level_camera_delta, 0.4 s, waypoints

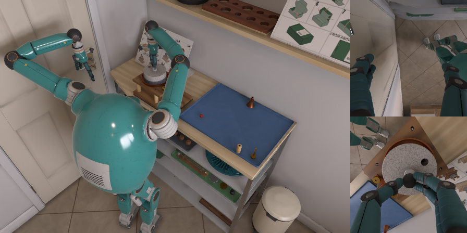R -125 962 1341, 0 100 0, -18 -1 98, 17, tips 0 -18 145, 12 17 146, -12 17 146. L -510 959 1250, 1 100 0, 70 -1 -72, 126, tips 0 75 145, 12 -74 147, -12 -74 147. Base. Camera 1198, 0 73 69, 100 0 0

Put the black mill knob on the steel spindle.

R500504501500502500487t500514495i500490497m500490497 L500501500500499501500 B500500500
